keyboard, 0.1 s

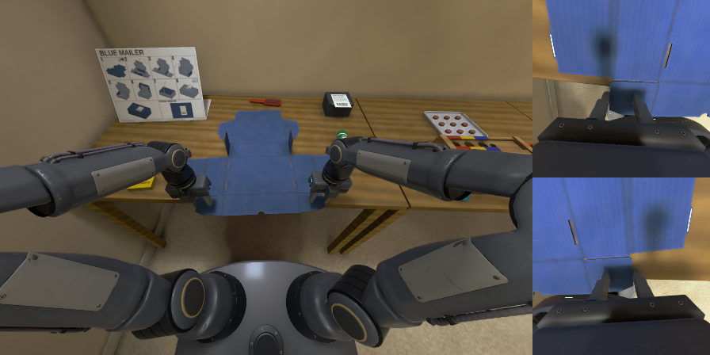R 179 526 304, -9 100 -1, 100 9 4, 41. L -215 525 289, 9 100 0, 99 -9 4, 42. Base. Head 0 53. Camera 541, 0 80 60, 100 0 0

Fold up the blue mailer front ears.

R> a2 r10 x1 L> d3 r9 x1
